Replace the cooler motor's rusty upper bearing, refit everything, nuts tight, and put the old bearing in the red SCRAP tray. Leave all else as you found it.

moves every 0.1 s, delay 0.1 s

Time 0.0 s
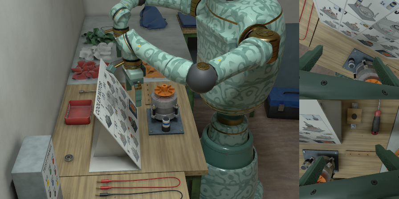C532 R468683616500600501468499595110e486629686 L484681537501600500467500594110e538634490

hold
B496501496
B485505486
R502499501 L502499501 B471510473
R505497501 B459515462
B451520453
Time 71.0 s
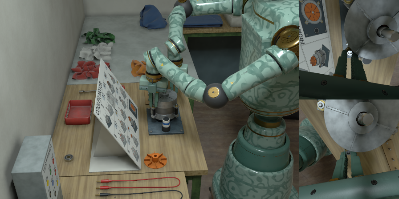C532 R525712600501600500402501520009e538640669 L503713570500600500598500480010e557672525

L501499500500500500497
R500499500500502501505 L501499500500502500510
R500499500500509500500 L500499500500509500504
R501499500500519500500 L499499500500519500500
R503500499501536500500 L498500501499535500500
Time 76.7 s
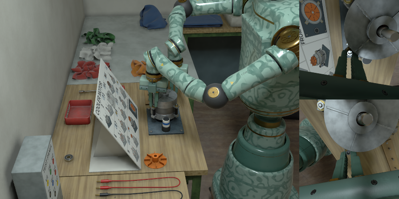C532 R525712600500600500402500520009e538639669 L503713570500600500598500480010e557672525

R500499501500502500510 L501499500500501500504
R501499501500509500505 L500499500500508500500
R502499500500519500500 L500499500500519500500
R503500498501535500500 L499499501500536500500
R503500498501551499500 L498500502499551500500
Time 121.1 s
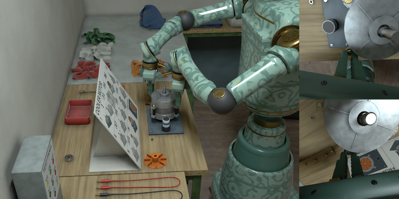C532 R499713597500600500481500402009e539650658 L528713573500600500519500598009e560667509

R500499501500509500505 L500500499500509500505
R501499501500520500500 L500500499500520500500
R501499502501536500500 L500500498500536500500
R502500503501550499500 L499499498500550500500e505510503
R503500502500557499500 L498499498499557500500
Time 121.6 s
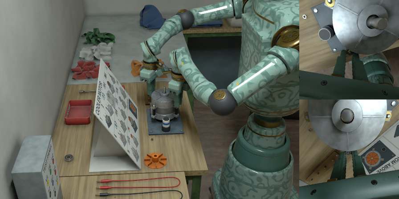C532 R500713598500600500443500418014e539649658 L528713572500600500558500582014e561668508

R503499502500554500500 L498500499499554501500e504511505
R502499501500534500500 L499500499500534501500
hold
hold
hold
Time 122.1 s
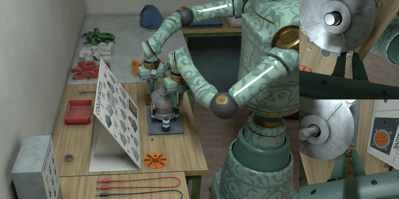C532 R500713598500600500405500468014e539646660 L527713571500600500595500532014e563673510

R500500500500492500493 L501499501499491500493
R500500500500481500500 L501499502500480500500
R499500499500464500500 L502499502500464500500e497494499
R498500499500449500500 L503499502500450500500
R498500498499442500497 L502499503501443500497
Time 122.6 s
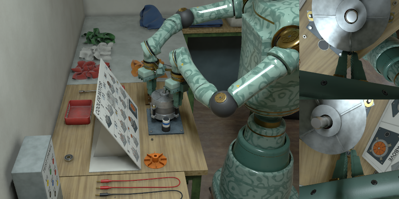C532 R500713598500600500426500433009e539648659 L528713572500600499574501568009e562671510

R499500498499446501500e501505497 L502499503501446500500e496491498
R499500499500467501500 L501499502501466499500
R500500500500488501500
hold
hold
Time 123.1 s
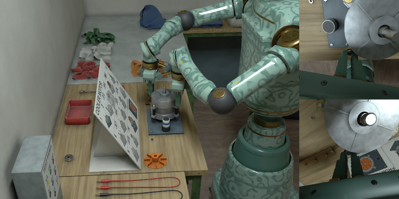C532 R500713597500600500481500402009e539650657 L528713573500600500519500598009e560667509

R500500500500501500500
hold
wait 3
R500500501500508500505 L500498500500508500505
R500500501500519500500 L500498499500519501500
R501499502500536500500 L500499498500536501500
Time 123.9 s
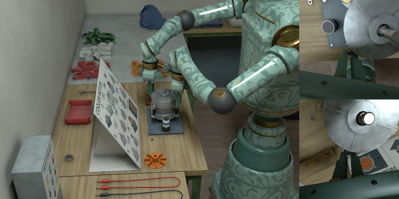C532 R499713597500600500476500403014e539650657 L528713573500600500525500597013e560667509

R503499502500551500500 L499500498499551500500e504511503
R503499502501557500500 L498499498499557500500
R502499502501554499500 L498500498499554500500
R502499501500533499500 L499500499500533501500e504507504
R502500501500511500500 L500500500500511500500
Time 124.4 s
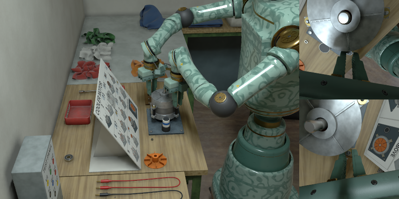C532 R500713598500600500409500459014e539647659 L527713572500600500591500541014e562671510

hold
R500500500500500500500
R500499500500499500493 L501499500500498501493
R500499499500491500500 L501499500500491501500
R499499499500481500500 L502499501500481500500
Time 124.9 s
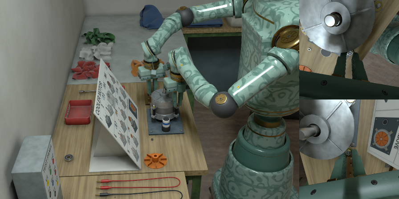C532 R500713598500600500405500467009e539646659 L527713572500600500594500533009e562672510

R498499498499464500500 L502500501500465500500
R498499498499450501497 L503500502501450500497e496492497
R498499497499443501500 L503500503501443500500
R499499497499446501500e501504496 L502500503501446499500e496492498
R499499498499467501500 L502500502501467499500
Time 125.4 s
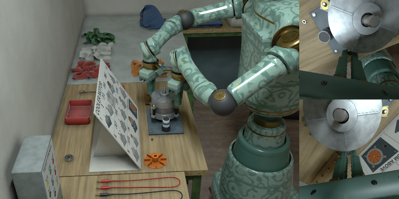C532 R500713598500600500453501412009e539650658 L528713572499600500548501588009e560668509

R500499499500488500500 L501500501500488500500
hold
R500499500
R500499500500502501505 L501500500500502500505
R500499500500509501500 L501500500500509500500
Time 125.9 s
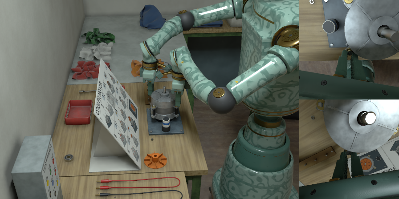C532 R499713597501600501481501402009e539650657 L528713573500600499519501598009e560666509

R501499501500519500500 L500499499500519500500
R502499502500536499500 L499499498500536500500e504508501
R502499502500551500500 L499499497500551500500
R502500502501557500500 L498500498499557500500e505511504
R503500502500554499500 L498500498499554501500
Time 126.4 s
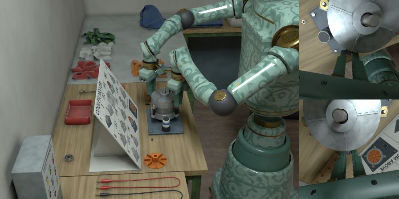C532 R500713598500600500434500425014e539648658 L528713572500600500566500575014e561669509

R502499502500533500500 L499499499500533501500
R501499501500511500500 L500499500500511500500
hold
hold
R500500500500491500493 L501500500500491500493
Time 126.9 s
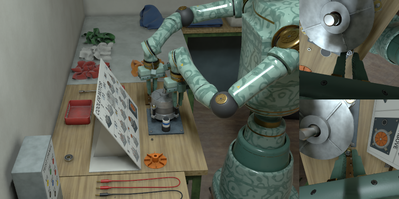C532 R500713598500600500405500468014e539646659 L527713572500600500595500532014e562672510

R500500500500480500500 L501500501500480500500
R499500499500464500500 L502500501500464500500e497496499
R498500498500450501500 L502500502500450500500
R498499497499443501497 L502500503500443500497
R499499497499446500500 L502500503501446500500e496491498
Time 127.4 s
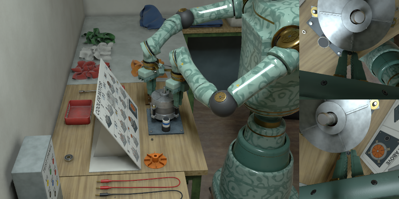C532 R500713598500600500434501425009e539649658 L528713572500600499566500575009e561669509

R499500498499466500500 L501500502501466500500
hold
hold
R500500500500500501500 L500500500500500500500
hold
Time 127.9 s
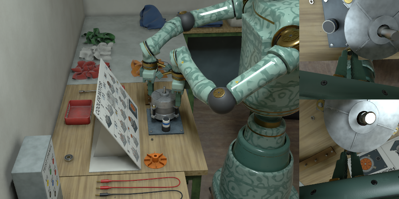C532 R499713597501600500481500402009e540651657 L528713573500600500520500598009e560666509

hold
R500500501500509500505 L500500500500509500505
R500500501500520500500 L500500499500520500500
R501500502500536500500e498492502 L499500498500536500500e504508502
R503499502500550500500 L499499498500550500500
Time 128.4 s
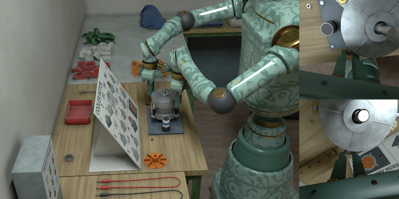C532 R499713597500600500467500406014e540651658 L528713573500600500534500594014e560667509

R503499502501557499500 L499499498499556501500e505511504
R503499502501555499500 L498500498499554501500
R502499501500533500500 L499500499500534500500
R501499501500511500500 L500499500500512500500
hold
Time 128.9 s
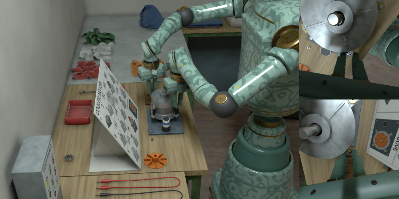C532 R500713598500600500406500466014e539646659 L527713572500600500594500534014e562672510

hold
R500500499500491500493 L501500500500491500493
R500500499500480500500 L502500501500480500500e499499499
R499500499499464500500 L502500501500464500500
R498499498499449501500 L503500502500449500500
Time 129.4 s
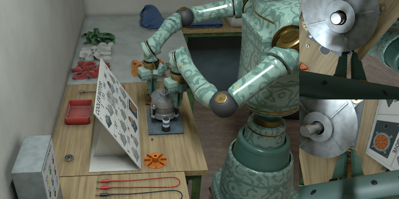C532 R500713598500600500411500455010e539647659 L527713572500600500589500545009e562671510

R498499498499443501497 L502500502501443500500e496490497
R498499497500446501500 L502500502501446499497
R499499498500467501500 L501500502500466499500
R499499499499489500500 L501500500500488500500
hold
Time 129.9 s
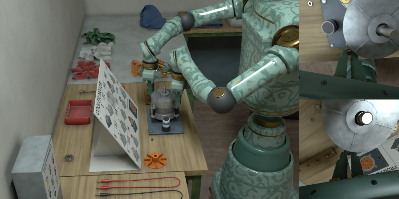C532 R500713597500600501479501402009e540651657 L528713573500600499521501598009e559666509

R500500500500500501500
hold
hold
R500500501500509500505 L500500499500509500505
R500500501500520500500 L500500499500520500500e503506502
